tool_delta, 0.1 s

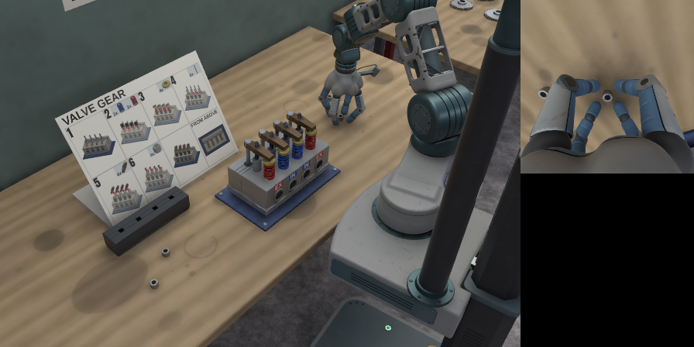R 234 978 1361, 0 100 0, -50 0 -87, 40, tips 0 -29 158, 30 0 158, 0 30 158, -29 0 158. Base. Camera 996, -1 67 75, 100 1 0

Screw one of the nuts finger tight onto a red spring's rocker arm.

R501500501500500500499t500503500i498500500m500497500r503500500 B500500500
